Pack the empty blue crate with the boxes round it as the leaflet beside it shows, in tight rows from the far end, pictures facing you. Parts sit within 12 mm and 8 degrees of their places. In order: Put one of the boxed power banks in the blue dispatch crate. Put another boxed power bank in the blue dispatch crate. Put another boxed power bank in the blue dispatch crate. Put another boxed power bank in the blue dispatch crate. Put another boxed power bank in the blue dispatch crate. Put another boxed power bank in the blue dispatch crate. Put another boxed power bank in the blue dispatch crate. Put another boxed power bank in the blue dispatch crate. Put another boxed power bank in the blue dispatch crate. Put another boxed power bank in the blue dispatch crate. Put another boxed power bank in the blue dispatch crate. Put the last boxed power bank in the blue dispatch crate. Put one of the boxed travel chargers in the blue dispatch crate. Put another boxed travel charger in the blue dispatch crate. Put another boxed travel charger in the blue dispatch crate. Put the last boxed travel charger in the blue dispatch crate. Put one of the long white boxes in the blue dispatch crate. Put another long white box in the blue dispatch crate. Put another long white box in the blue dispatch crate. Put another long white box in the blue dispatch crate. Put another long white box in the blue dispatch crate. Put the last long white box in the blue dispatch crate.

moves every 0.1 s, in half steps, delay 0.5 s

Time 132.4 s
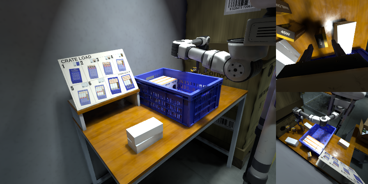C522 R616585541499600500557501418062e555528474

R499516498
hold
hold
hold
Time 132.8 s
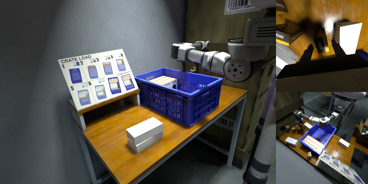C522 R616594541499600500557501418062e555532475

hold
hold
hold
R497472499e495492496
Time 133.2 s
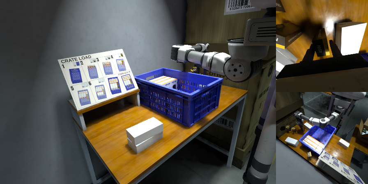C522 R616597541499600500557501418041e555534475

R490442494e492476493
R475410481e477458481
R458392470501498502500e463444467
R448380464504498503500e457440459
R444378461
R443376459502498504500
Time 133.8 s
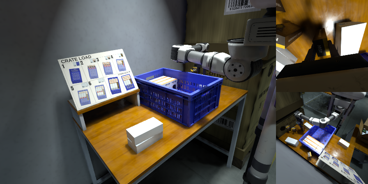C522 R616597541499600500557501418039e555534475

R442376460502498504500
R441376458504498503500
R434382455504498503500
R420408444502498504500
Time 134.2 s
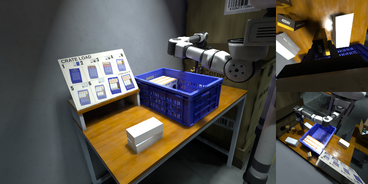C522 R609574535498600502558502418039e548523469

R405438432502498504500
R391474423
R389508424504496503500
R414560441
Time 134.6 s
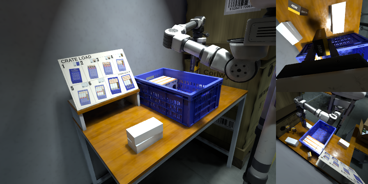C522 R597549527497600504559505419039e541510458

R445602463504498503500
R474630484e463574472
R491640496501498502500
R500642500503498501500
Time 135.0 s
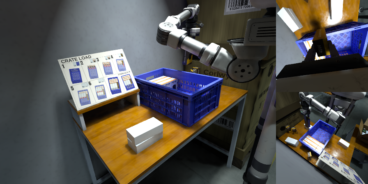C522 R581535516495600506560508420039e529505442

R500636500504498503500
R500620500
R500598500
R502558499
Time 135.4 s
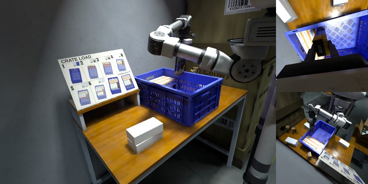C522 R565553505493599508561511421039e518516428

R500524500
hold
hold
R500498500
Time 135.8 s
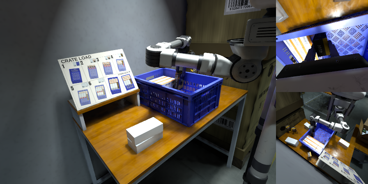C522 R564581505491599510561513422039e515529428

hold
R499500503
R496508513
R492518524
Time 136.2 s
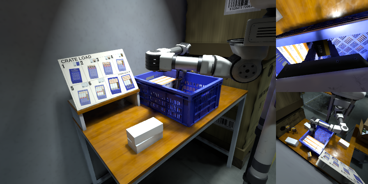C522 R564589505491599510561513422039e515533428

R492520529500498500500
R495518525500498500510
R497510513502500499505
R500504504
R500500500
hold
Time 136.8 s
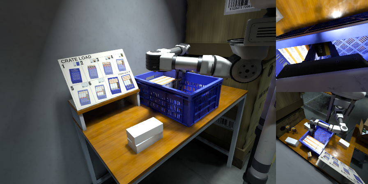C522 R564591508491599510561513422039e515534429

hold
hold
R501476497
R504450495
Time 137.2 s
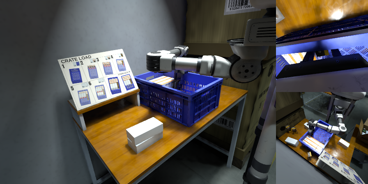C522 R563594511491599510562513423047e516535431

R504432495e501474497
R504428495500502500500
R504416500498518501500
R509408504495536503518
R523430522495544503500
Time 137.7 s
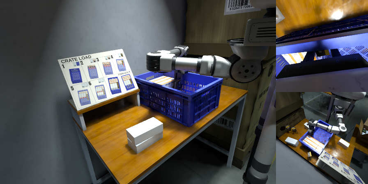C522 R563592511491599510562513423044e516534431

R538466544495548503500
R556490570493564504500
R568498589491580505500
R571500596491588505500
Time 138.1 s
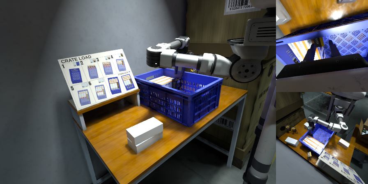C522 R564577510492599510558513420044e516528431

R569502595491590505500
R568502593492592502500
R568500593494592501500
R566502594494592501500
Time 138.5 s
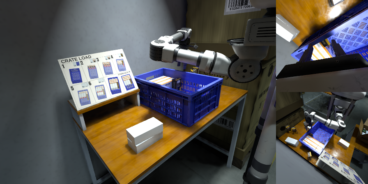C522 R571567519493599509525510404062e523523441

R566502594496590500500
R566502594496586500500
R565504592497582499500
R562526585497578499500
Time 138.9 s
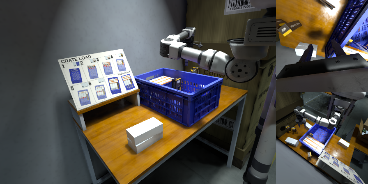C522 R586567538495600505462503408062e539523461

R553556576499574498500
R533578551500554500500
R514582522500530500500
R499560507501512502500
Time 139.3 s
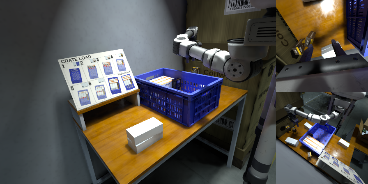C522 R600567557498600502414499449062e561524477

R496530502
R498510501
hold
hold
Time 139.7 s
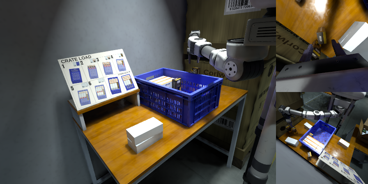C522 R610575571500600500400500494062e587529485

hold
R500522500
R500544500
R500558500
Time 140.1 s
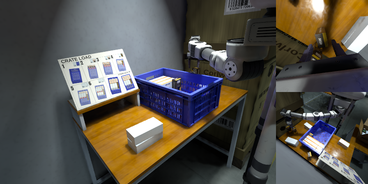C522 R611585572499600500400499503062e587533486

R500552500500500500473
R500534500
R500516500
hold
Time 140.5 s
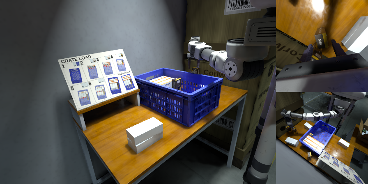C522 R611586572499600500400499502062e587534486

hold
hold
hold
R500500500500500500495
